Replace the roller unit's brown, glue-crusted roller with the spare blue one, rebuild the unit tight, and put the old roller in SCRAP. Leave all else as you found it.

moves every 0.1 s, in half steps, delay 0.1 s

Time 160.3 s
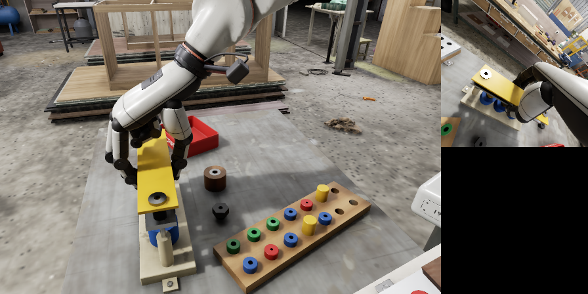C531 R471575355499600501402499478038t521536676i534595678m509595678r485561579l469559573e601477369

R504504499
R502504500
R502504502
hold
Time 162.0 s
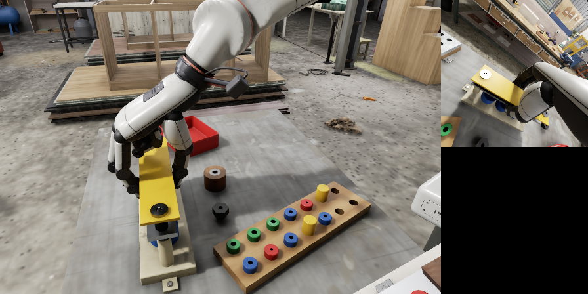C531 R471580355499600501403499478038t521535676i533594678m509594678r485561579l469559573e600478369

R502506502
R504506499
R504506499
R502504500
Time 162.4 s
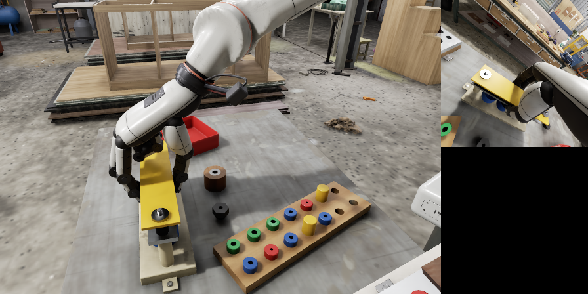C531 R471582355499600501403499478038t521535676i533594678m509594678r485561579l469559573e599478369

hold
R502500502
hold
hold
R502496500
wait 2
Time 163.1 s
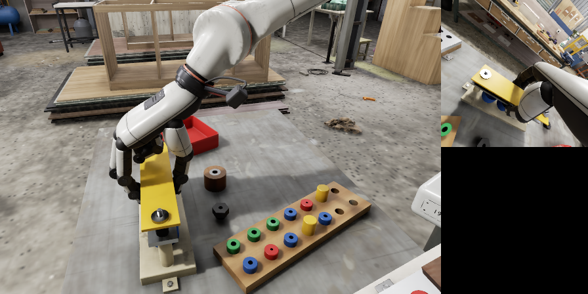C531 R471583355499600501402499478038t521535676i533594678m509594678r485561579l469559573e599478369

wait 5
Rt502528492i498487496m500485494
Rt501513498i499494499m500493498
Rt500499500i500501500m499500500r501500500l499500500
Rt500499500m499501500
Rt500499500i500502500m500502500
Rt500499500i500502500m500502500
Rt500497500i500504500m500504500r499500500l501500500
Rt500491500i500509500m500510500r499500504l501500502
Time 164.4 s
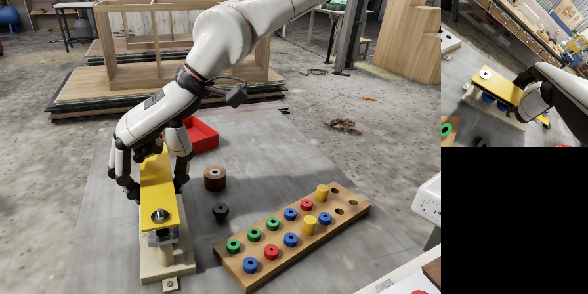C531 R471582355499600501402499478045t521532677i533598678m508598679r486561579l468559572e599478369

Rt500487500i500514500m500514500r499498505l502496505
Rt500491500m500511499r500497510l502497508
Rr500499506l501499504
Rr500500505l501500502
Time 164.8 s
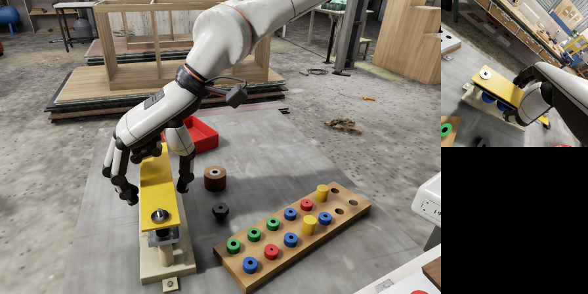C531 R471582355499600501402499478070t521520677i533611678m509611678r486558588l469556580e599478369

Rr500500503l500500502
Rr500500503
Rr500500503l500500502
R504488501r500499502l501500502
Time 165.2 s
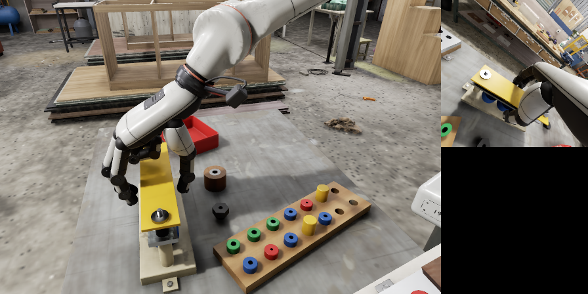C531 R471582355499600501402499478070t521520677i533612678m509612678r486558592l469556582e599478369

R504472501r500499502l501500502
R502460500500498502500l501500502
R502460500l501499502
R502474500
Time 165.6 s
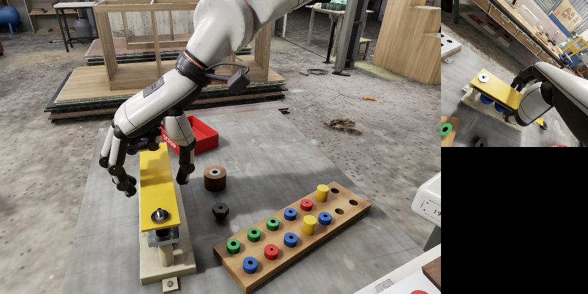C531 R471576355498600501403498477070t521520677i533612678m509612678r486557594l470556584e601477369

hold
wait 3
Rt500499500i499503501m500498499
Rt500490501i497514502m499479489
Rt500477501i492526501m499456463
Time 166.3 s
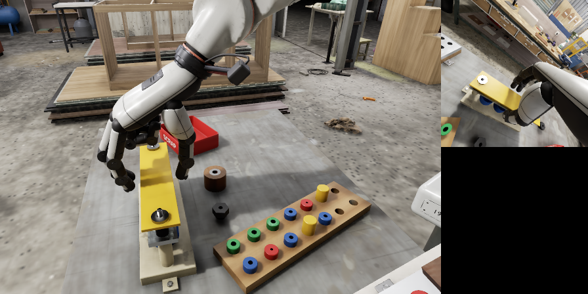C531 R471575355498600501403499477071t521520677i533614679m509610677r486557594l470555585e601477369

Rt500469499i492529498m500458445
Rt501474497i492522496m502465440
hold
R504496501
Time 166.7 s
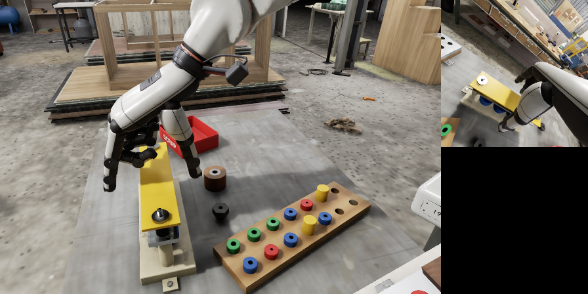C531 R471575355498600501403499477097t521487676i523647677m508563615r486557594l470555585e602477369

R502498500t500499500m500500495
Rt499506501i499499500
R502488500t500512502i499494502
R502476500t500514502i499489502
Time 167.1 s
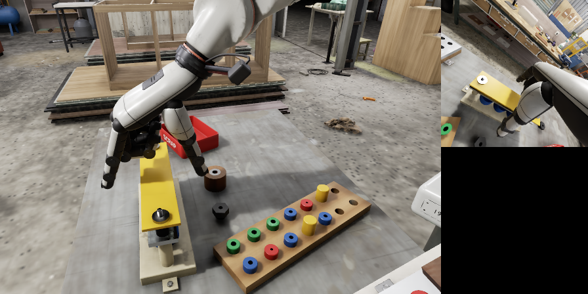C531 R471574355498600501403499477097t521486676i522648676m508562606r486557594l470555585e602477369

R504466501t500511500i500485501
R509466502t500506500i500488500
R515474503500498498500i500490500
R521482504500496498500i500489500
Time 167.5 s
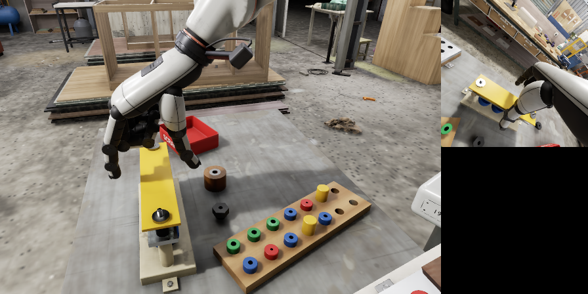C531 R472568355498600501403498477074t521501680i521631678m508562606r486557594l470555585e604475369

R527490505500494500500t500501498i500488500
R532496506500494500500t500507499i500490499
R534498507500492500500t500510500i500489500
R534498505498492498500t500511500i500488500
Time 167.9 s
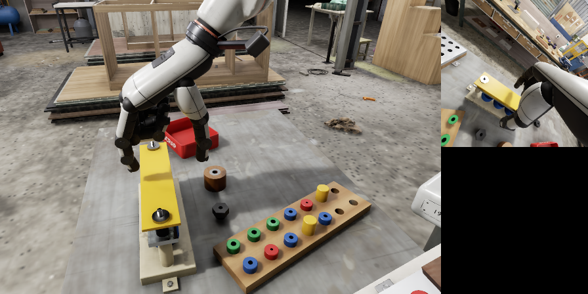C531 R478566357498600501404499473063t522505677i521617678m508562606r486557594l470555585e610472370

R534498505498492498500t500511500i500488500
R534500507500492498500t500511500i500488500
R534498507500492498500t500510500i500495500
R536500505500492498500t500510500i500495500
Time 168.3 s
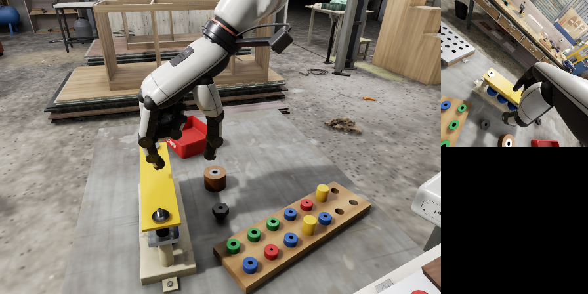C531 R485566358499600500406499467042t521519677i522603678m508562606r486557594l470555585e615470370

R534498505500492498500t500511500i500497500
R534498507500492498500t500511500
R534498507500492498500t500504499i500493499m500500499r500500499l500500499
R534500505500492498500t500501500i500499500m501500500r500499500l500501500
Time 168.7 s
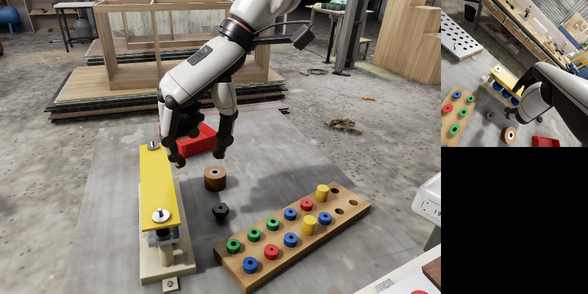C531 R492566359499600500408499461028t522532677i522600678m508562606r486557594l470555585e620468371

R532504506500492500500t500503500i500497500r500499500
R530512506500494498500t501515498i501489498m500500497r500500497l500501498
R521520504500496498500t500502500i499501500m499500500r500501500l501500500
R511528502
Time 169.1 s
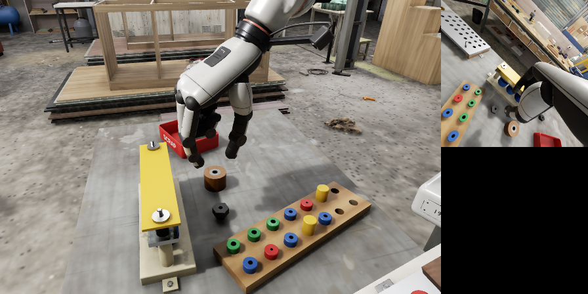C531 R499568361500600500410499456016t522540676i523592677m509562604r486557592l469556583e623467371

R504532501r500500502
R500532502m500500501
R500530500i500501500
R502532500
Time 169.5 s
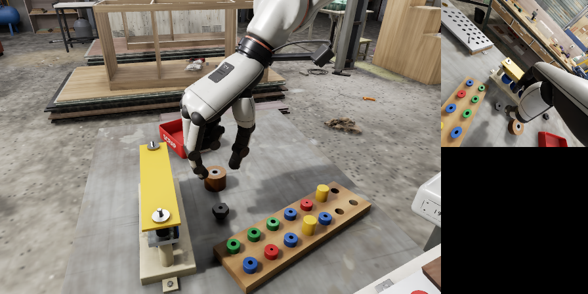C531 R499575361500600500410500456025t521534677i521599678m509562605r486557594l470556585e620468372

R504532499
R502530500
R502530500
R502532500
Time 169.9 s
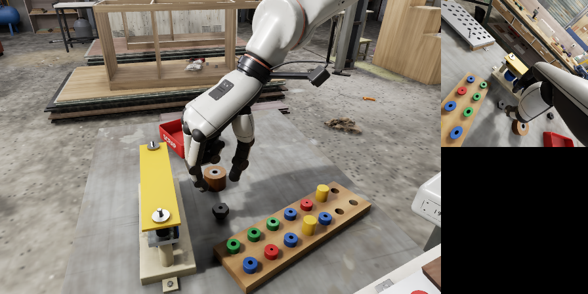C531 R499583361500600499410500456025t521534677i522599678m509562606r486557594l470556585e617469372

R502530500
R502526502
R502516502
R502506500
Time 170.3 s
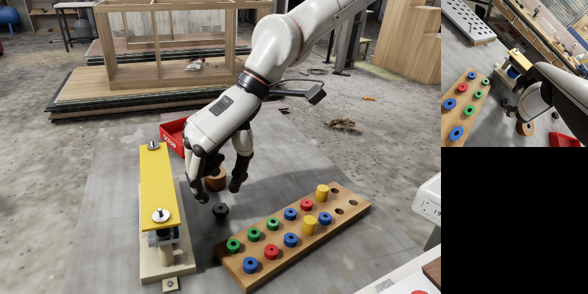C531 R500590361500600499410500456025t521534677i522599678m509562606r486557594l470556585e614470372

hold
hold
R500510500t500501500i500499500
R500526500t500503500i500498500m500500499
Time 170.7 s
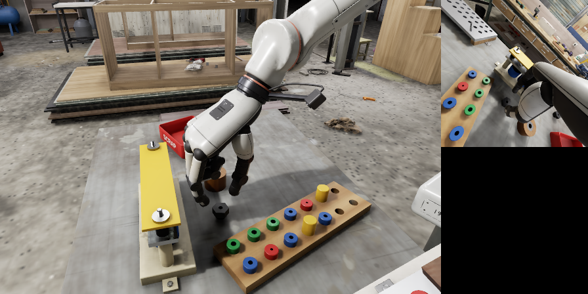C531 R499591361500600500410500456025t521534677i522599678m509562606r486557594l470556585e614471372

R502536500502498500500t500507499i500494499m500500497r500501497l500500498
R502536502t500502500i500499500m500501500r500501500l500499500
R502528502t500499500i499500500m500500501r500500501
R502522500l500500501
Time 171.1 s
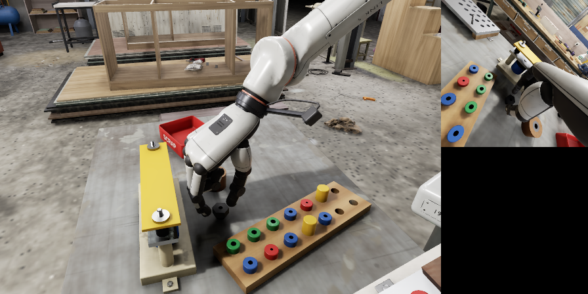C531 R499599361500600500411501455020t521538676i522597678m509562605r486557593l470555584e609473373

R502510500
hold
hold
Rt500503500i500498500
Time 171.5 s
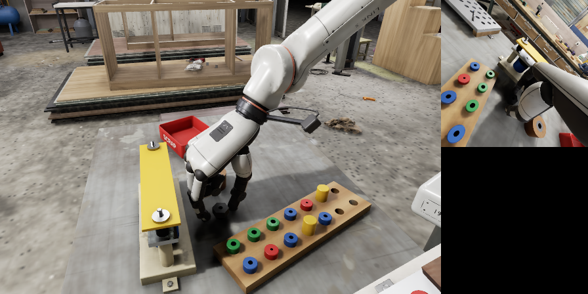C531 R499600361500600500411500455022t521536676i521597678m509562605r486557594l470556585e609473373

Rt500505500i500496500
Ri500495500
Rt500504500i500495500
Rt500504500i500495500
Ri500495500
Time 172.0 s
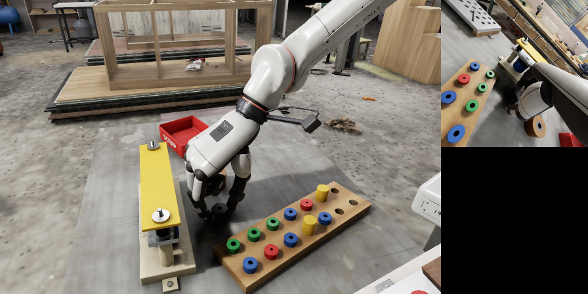C531 R499600361500600500411500455014t521541676i522592678m509561605r486557594l470556585e609473373

Rt500504500i500495500
Rt500503499i500496499r500500499
Rt501508498i501492498m500500496r500500496l501501497
Rt501512496i502488496l501501496
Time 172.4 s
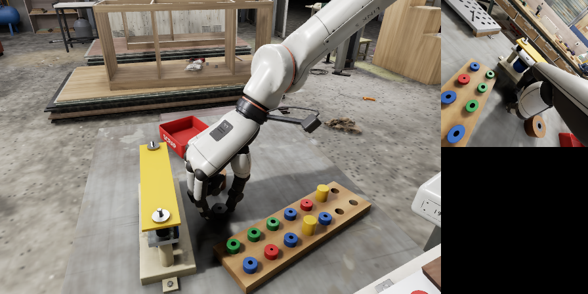C531 R499600361500600500411500455011t521543677i522590678m509562604r486557593l470556584e609473373

Rm500500495r500500496
R502492500t501513497i502487497m500500495r500500496l501501496
R502484500r500500496
R500476500m500500496r500500496l500501497
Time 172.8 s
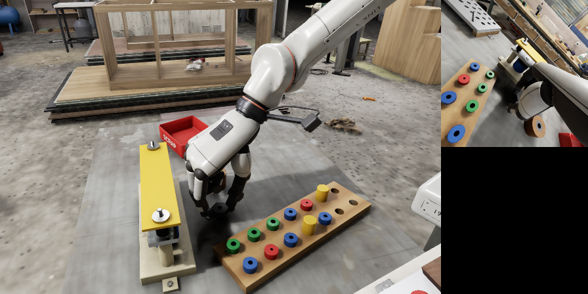C531 R499599361500600500411500455011t522544676i522589678m509562598r486557587l470557579e609472373

R500472500m500500496r500501496l500500497
R502480502
Ri501488496m500500496r499501496l500501497
Rm500500496r499501496l500501497
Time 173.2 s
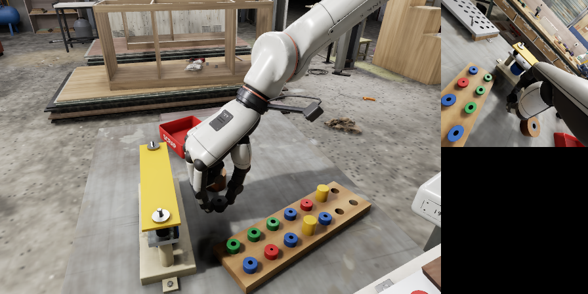C531 R499595361500600500411500455011t522544676i522589679m509562594r486558583l470558575e611472372

hold
Rm500501497r500502498l500501498
hold
R502498498
Rm500501499r499502499
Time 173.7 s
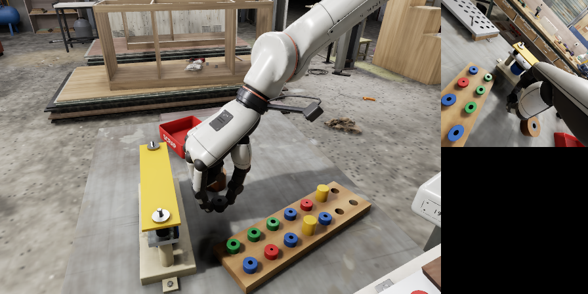C531 R499595361500600500411500455011t522544676i522589678m509563589r486560580l469559572e611472372

hold
R500498500
hold
hold
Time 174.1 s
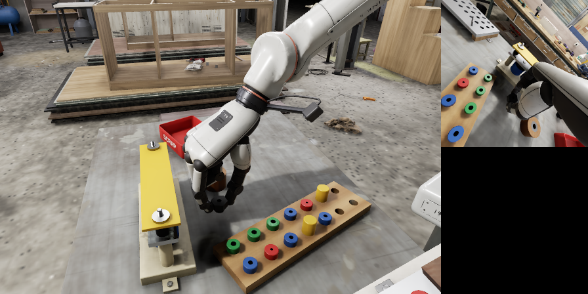C531 R499595361500600500411500455012t522544676i522589678m509564589r485561579l469559572e611472372

R502480500
R500456498
R491432485500498500500
R482420469500494500500
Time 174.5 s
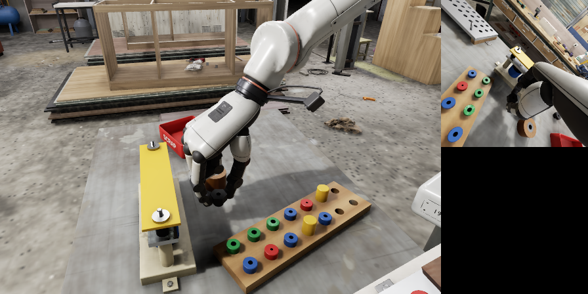C531 R498587359500600500411500454012t522544676i522589678m509564589r485561579l469559572e615470372

R476418462500492500500
R476424462500494500500
R480446469500496500500
R482464473498496500500
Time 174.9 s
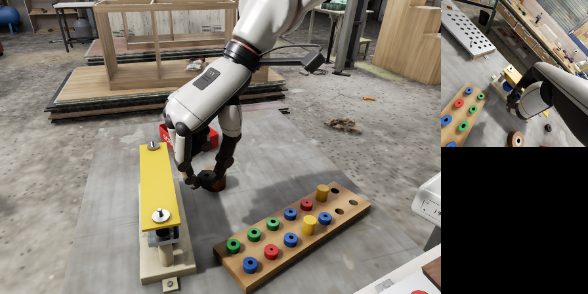C531 R493571351500600501413500450012t522544676i522589678m509564589r485561579l469559572e616470370

R483478475498496500500
R477478468500494500500
R465474448500490500500
R454470432498488500500
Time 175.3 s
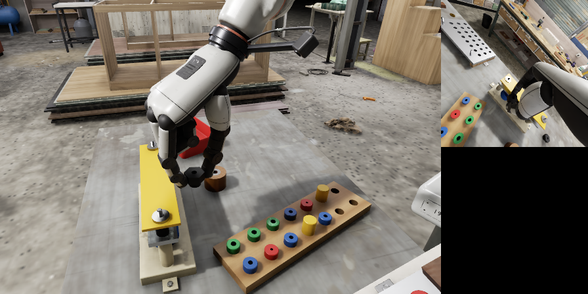C531 R487566343500600501416500446011t522544676i522589678m509564589r485561579l469559572e611472368

R456478433498490500500
R462484444498490502500
R476498464
R488510482498498502500
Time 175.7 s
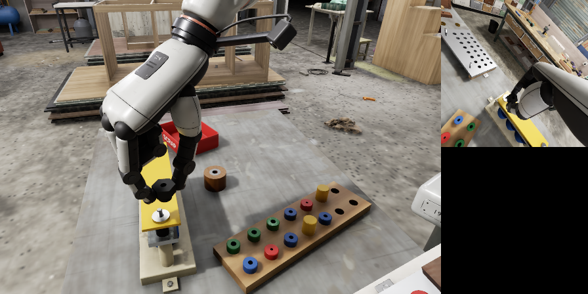C531 R478563331500600501420501440011t522544676i522589678m509564589r485561579l469559572e603476365

R499510494
R502502500
R502498502
hold
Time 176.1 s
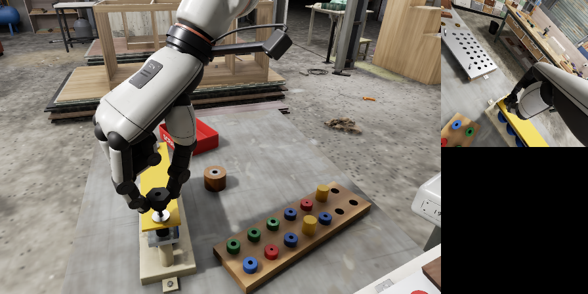C531 R478565330500600500420500440011t522544676i522589678m509564589r485561579l469559572e602477364

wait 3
R502496502
hold
R502498502
hold
hold
R502500500
R502502500
